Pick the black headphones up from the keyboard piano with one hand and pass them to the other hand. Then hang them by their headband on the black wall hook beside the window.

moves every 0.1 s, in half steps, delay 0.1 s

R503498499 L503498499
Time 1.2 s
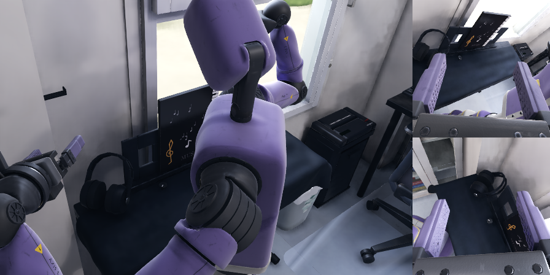C538 R506594452416551483467476591068e567621465 L447599366506520598591459503068e475634305

R494504510499504497500 L503498507498500499500
R480510525499510494500 L501496517497500498500
R463520541499518490500 L501494529493500496500
R449530556500526488500 L501494540491500492500
R444536560499530486500 L500496545491500492500
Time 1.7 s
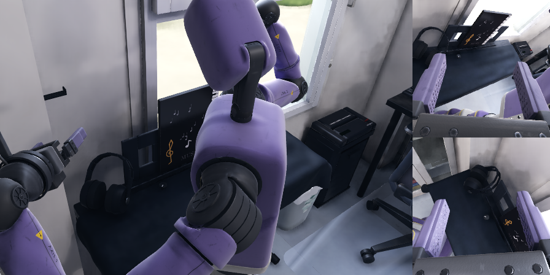C538 R499597459417556491475479594068e566620465 L447598372506524597590457505068e473632306

R445542558499532486500 L499500544490502494500
R444546552501532487500 L498502541490500494500
R446550546501532487500 L497504538491500492500
R448552538503534488500e474472524 L497506536491500492500
R451554531503534488500e464476527 L494508532490500494500
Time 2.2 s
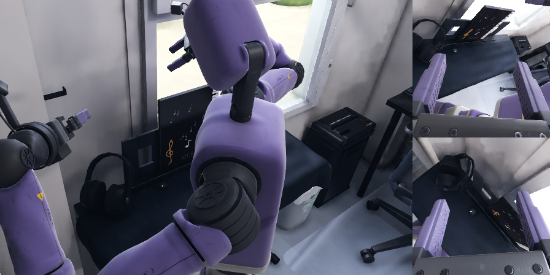C538 R483611474427567513501481598068e564612469 L446599384510533594586450509068e466627313

R452558524502534489500e453478530 L494510529491500495500
R452560520504534490500 L494512529491498495500
R457562513504534490500 L495516527491498495500
R460566508504534490500 L494518525491500495500
R460566504505534491500 L492516524491500495500
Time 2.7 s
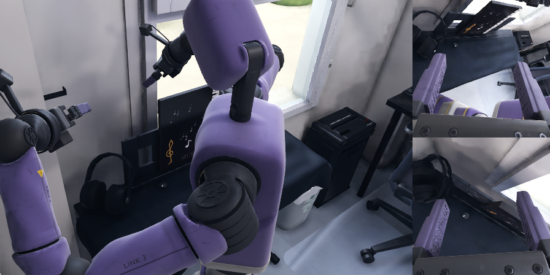C538 R469628481443574536530478593068e551606477 L443603393511541591583447514068e462625320

R462568497505534491500 L492518524492498497500
R466570491505532491500 L494520522492498497500
R469570486505532491500 L495518520493498496500
R472570480507534493500 L495520520492498497500
R474570477507534493500 L493522519492498497500
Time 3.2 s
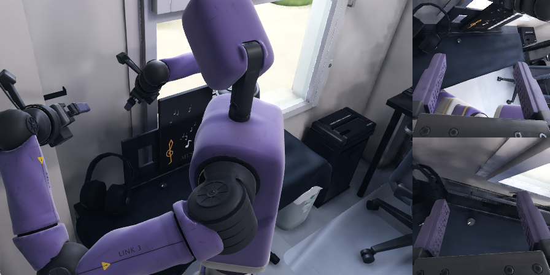C538 R458648480464576554555470578068e527608481 L441608401512547587581445519068e460624325

R477572472507534493500 L494522517494498499500
R481572467507534493500e407538468 L496520518494498499500
R484570462508532495500e412538460 L496520518494498499500
R486568458508532495500e420544451 L496522518494498499500
R491570454507532493500e423536443 L497520520494498499500
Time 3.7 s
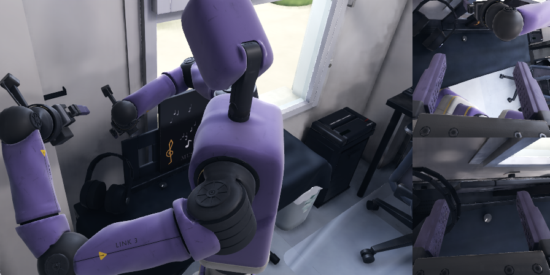C538 R452669472489573568574461554068e502618475 L438615407512553584580444524068e459624330

R494568452507530493500e424524437 L497520520494498499500
R496554457508526495500e439524439 L498518515494500499500
R497540463506520499500e455522447 L500512512
R501526475503512499500e473510464 L503506507498498499500
Re487504483 L503502499500498500500
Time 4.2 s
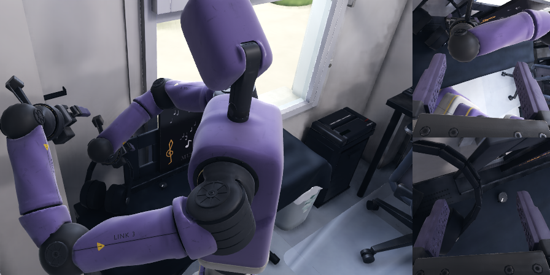C538 R450684461510568573583454531068e485627459 L437620412512557581579445528068e458624334

hold
hold
R501498498500500500500
hold
L504498498
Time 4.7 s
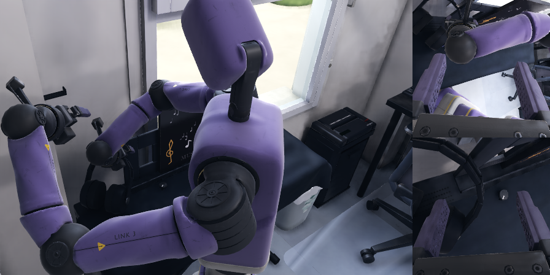C538 R450685461511568572583454531068e483627458 L437620412511557581578445528068e458624334

L505498496
L505498496
hold
L504498498
hold
R504502500500502500487
R508520510
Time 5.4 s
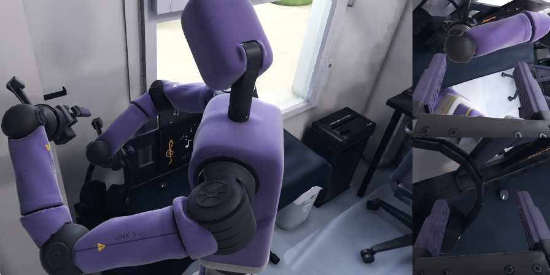C538 R450685461511568572583454530068e483627458 L437620412511557581578445528068e458624334

R512538519503504499474
R515548526
R517552529
R518546525500500500500
R513532517
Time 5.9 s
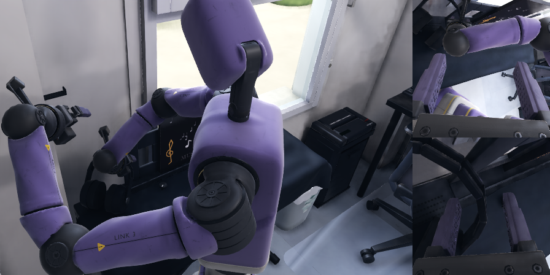C538 R453698467514567573584453528042e485632457 L437620412511557581578445528068e458624334

R508520510
R507512504500500500460
R506504501500500500460
R504500500499500502460
R503498499499500502468
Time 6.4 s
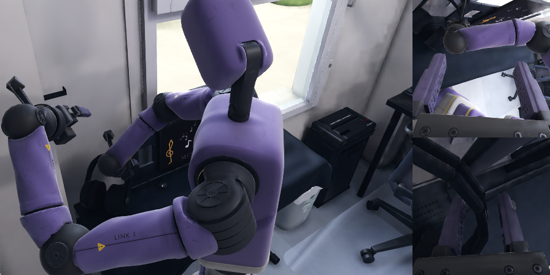C538 R454702470514567573584453528018e487635456 L437620412511557581578445528068e458624334

hold
hold
hold
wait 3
R503496495
R505494496
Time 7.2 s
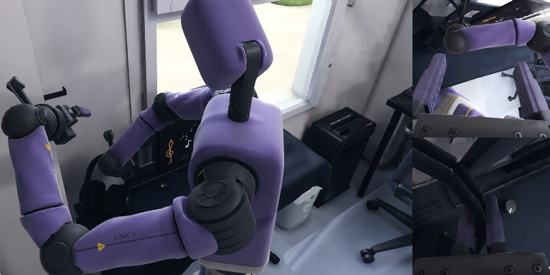C538 R454702470514567573584453528008e487635456 L437620412511557581578445528068e458624334

hold
R502496497
hold
hold
R502488497500498500500
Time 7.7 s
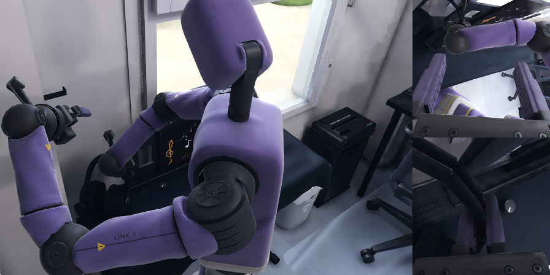C538 R454702470514567573584453528008e487635456 L437620412511557581578445528068e458624334

R502478497499494502500 L504500498
R500464496498486503500 L503502499
R497450493499478502500 L503502502498500499500
R493446493499472502500 L503502502499500497500
R489446495500466504500 L502504501
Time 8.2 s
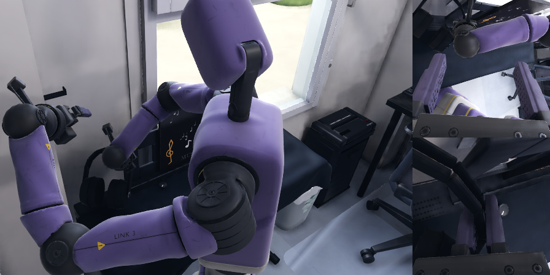C538 R454693469503568573579454540008e489630462 L437621413512558581578444528068e458624335

R486450496500466504500 L502502501
R485454493499466502500 L502502501
R485456493499466502500
R485456493498466503500 L503502499501500498500
R484458492497466505500 L502502501
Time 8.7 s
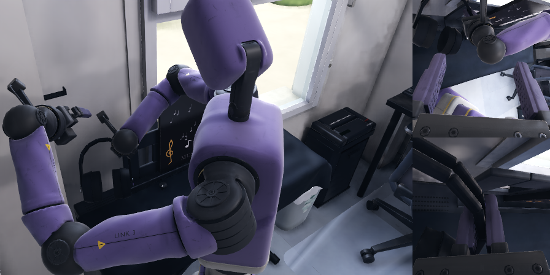C538 R449680468477569569562456565008e494621469 L437622413512557581578443528068e458625335

R484458492497466505500
R484458492499466506500 L501502498498500499500
R483460489499466506500 L503502499
R483460489497464505500 L502502501
R483460489497466505500
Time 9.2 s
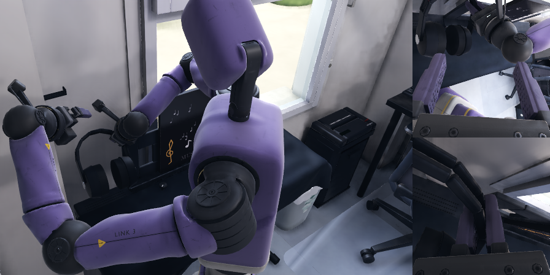C538 R444669466453569555538460583008e502615475 L437623414513557581577443528068e458625336

R482462487497466508500 L502502501
R483462485496466507500 L502502501501500498500
R483462485496466507500 L500502500
R483464485495466509500 L501502498
R483464482495466509500 L503502499
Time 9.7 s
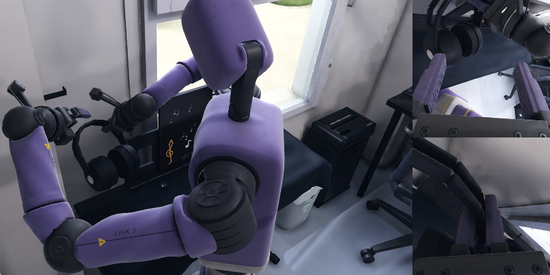C538 R439659462433567534510464593008e512611479 L436624415514557581576442528068e458625337

R484464481495466509500 L502502501
R484466481495468509500 L500502500498500499500
R483466478495468509500 L500502500
R485468474495466509500 L500502500501500498500
R486468473495466509500 L500502500
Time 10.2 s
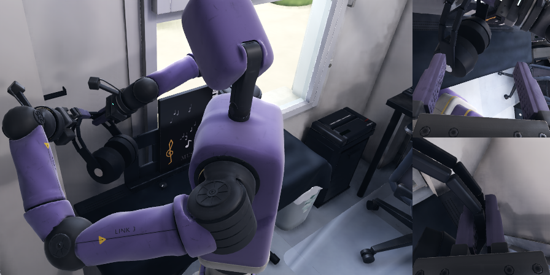C538 R433649457421561504479467592008e519609481 L435625416515557581576441528068e458625338

R487470471493466507500 L500502500
R487472468493466507500e491488499 L501504503500500500500e499496506
R489476465496466507500 L501504503e499500513
R490480463497468508500 L500502500501500498500
R493486465496474507500 L500502500
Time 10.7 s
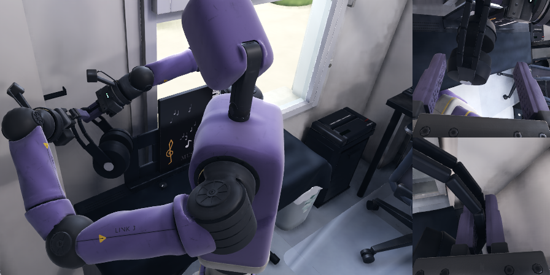C538 R429643449420556477454469583008e519607481 L435626417515557581575441528068e458625339

R496492472498482503500 L500502500
R502496482499490502500
hold
hold
R503498495499500497500
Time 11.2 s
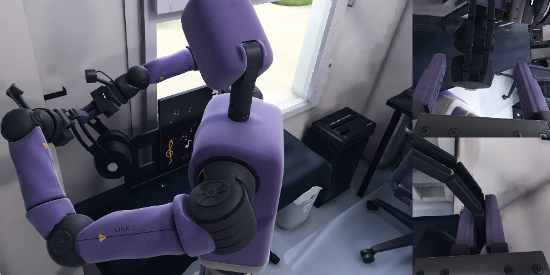C538 R428642445421552467446468578008e517606481 L434626418515557581575440528068e458626340

hold
hold
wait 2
R506500494
R504502493
R504500493
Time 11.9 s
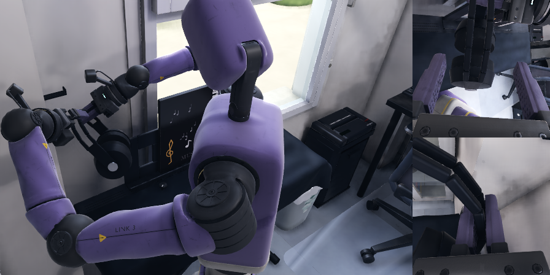C538 R428642445422553467446468578008e517606481 L434626418515557581575440528068e458626340

hold
hold
hold
L507508504498500499493
L512520515497500501486
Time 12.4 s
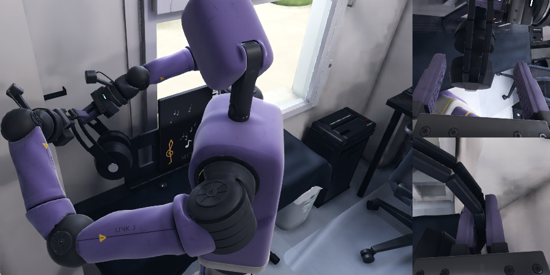C538 R428642445422553467446468578008e517606481 L434627418515557581575440528068e458626340

L513526520
L511528523
L509524520
L508518517
L506512509
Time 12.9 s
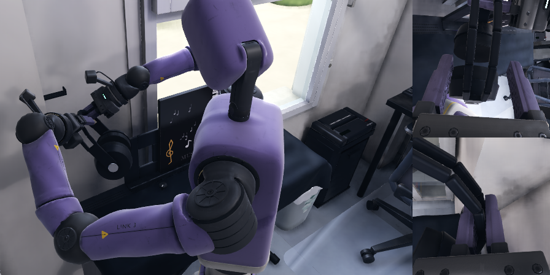C538 R428642445422553467446468578008e517606481 L436634425515558580575441529054e459629344

L505506503500500500460
L503504502500500500460
L503502499502500501460
L504498498502500501461
hold
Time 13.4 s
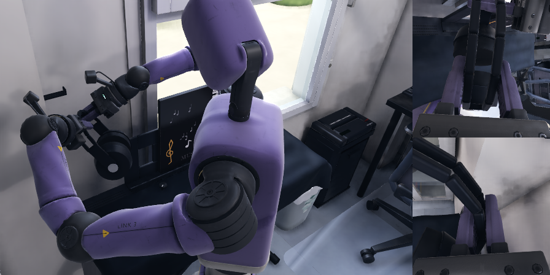C538 R428642445422553467446468578008e517606481 L437636426515557580575441528030e460630345

hold
hold
hold
R503500495500500500526
hold
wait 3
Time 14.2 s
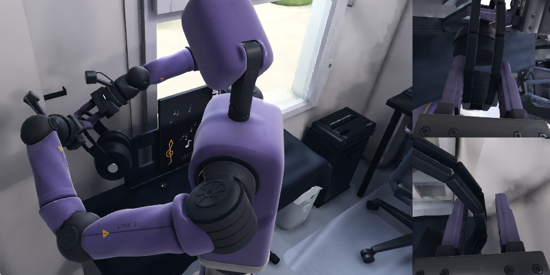C538 R428642444422553467446468578034e517606481 L437636426515558580576441528030e460630345

hold
R513492501500500500515
R530482509 L504496498500498500500
R551478524501502498500 L505492503499496506500
R568480542503504495500 L508490514497494517500
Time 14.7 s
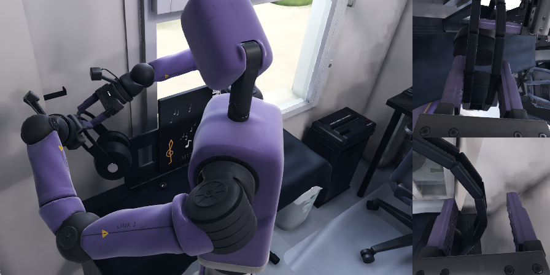C538 R432640447422553467446468578049e521606481 L437636426513558580576442530030e460630345

R571490553504504493500 L511490528495490523500
R560504556505504491500 L512492538493488526500
R544514558505504491500 L508492547494488529500
R535518561504504493500 L508492556494488532500
R533516565504504493500e523512493 L505492569498490534500
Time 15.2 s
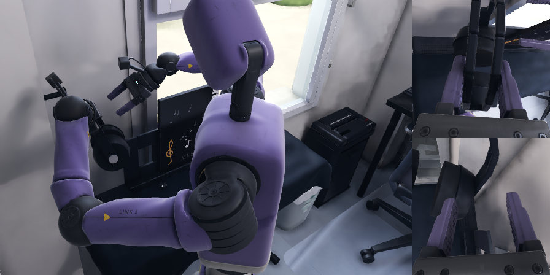C538 R448640463424559473447469579049e540611480 L439634438489564576584465541030e459626350

R531514568504504493500e515512495 L497490581502494534500
R525512562505504496500e507508497 L482490583506496532500
R518508547505502496500e500502500 L462488573508498533500
R511502528502502497500e494500501 L453486549507498530500
R504498509 L455488524504496524500
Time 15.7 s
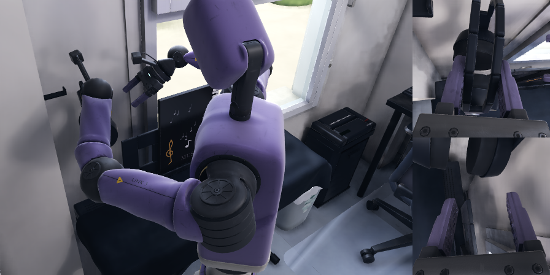C538 R455644479426564477448469579049e545614478 L432632460466554577589492544030e463620369

R503496499 L469492504501496514500
L489496495
hold
L503496495502500501500
hold
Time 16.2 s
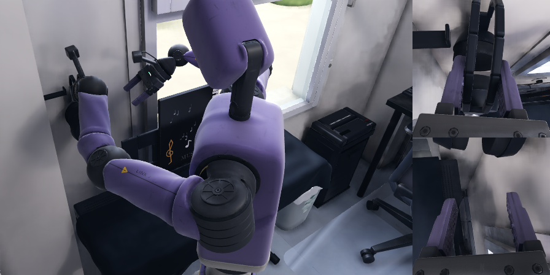C538 R455644480426564477448469579049e545614478 L426631462460551577589500546030e466617374

hold
hold
hold
R502496497 L506498494
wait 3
R502498497 L492498486503494502500
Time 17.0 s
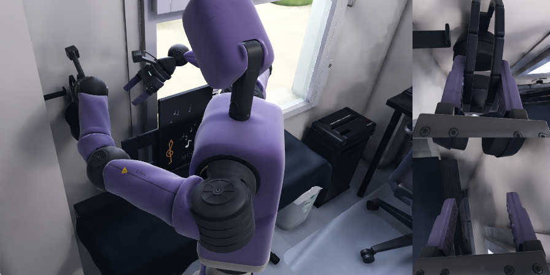C538 R455644480426564477448469580049e545614478 L426631462460550577589500546030e466617373

L477500476505488503500
L465502469507484504500
L457504464509480505500e492504490
L467514473507484504500e497504493
L484526483503492502500
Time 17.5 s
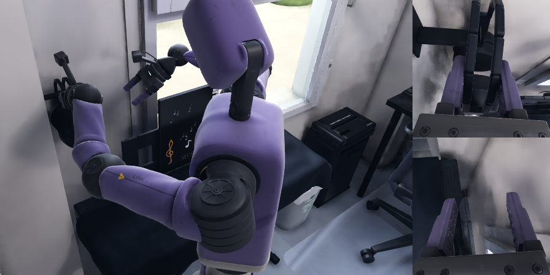C538 R454644480427564477448469580049e545614478 L418632457449545574582500557030e464619370

L497528489
R502498497 L504524493500498500500
L505512496
L505502496
hold
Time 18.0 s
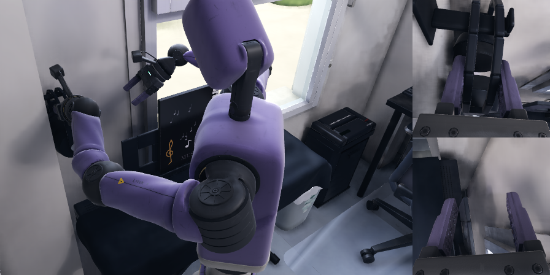C538 R454644480426564477448469580049e545614478 L415639455446544572580500560030e464622369

hold
L503498495500500500519
hold
hold
hold
hold
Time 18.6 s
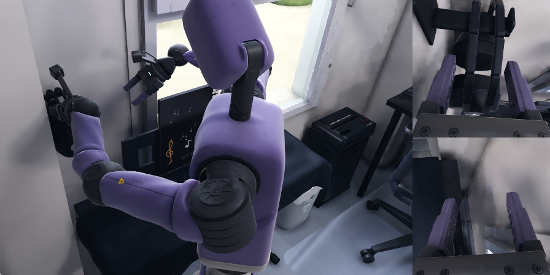C538 R454644480427564477448469580049e545614479 L415639455446544572580500560049e464622369

hold
L510496492
L514494485
L520490475
L532484463500502500500
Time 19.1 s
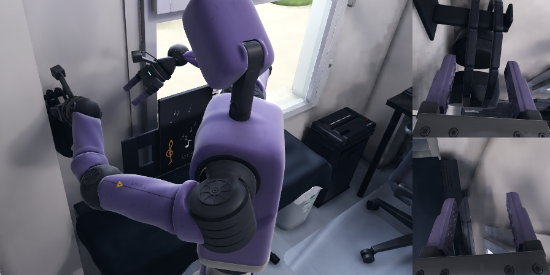C538 R454644480426564477448469580049e545614478 L417638453446544572580500560049e464623367

L544478455500506500500
L557472450500512500500
L564468453500516500500
L568468458500520500500
L561472465498520499500
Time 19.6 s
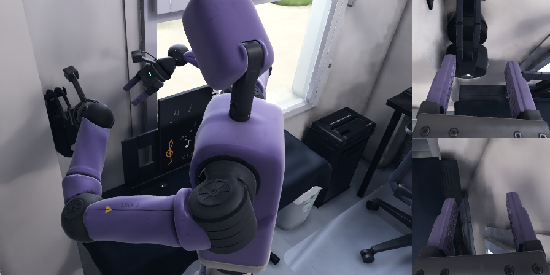C538 R454644480426564477448469579049e545614478 L431631441453543577585500552049e459626352

L546478472498514499500
L528484482500510500500
L512492491
hold
hold
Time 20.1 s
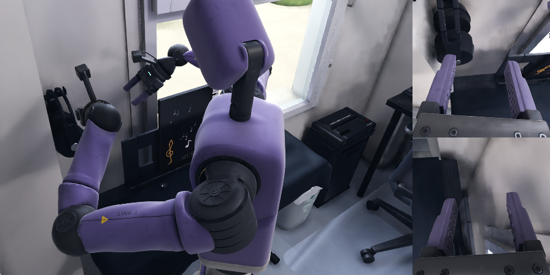C538 R454644480427564477448469580049e545614479 L439628436461544581590500544049e458625345

hold
hold
hold
L501498498
hold
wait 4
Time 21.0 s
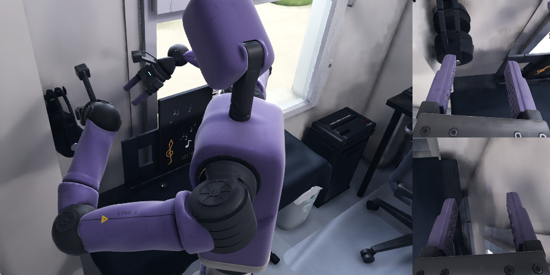C538 R454644480427564477448469580049e545614479 L439627436461544581590500543049e458625345

hold
hold
hold
L504498498
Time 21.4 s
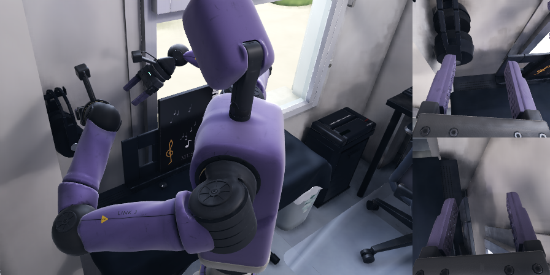C538 R454644480426564477448469580049e545614479 L439627436461544581590500544049e458625345

done
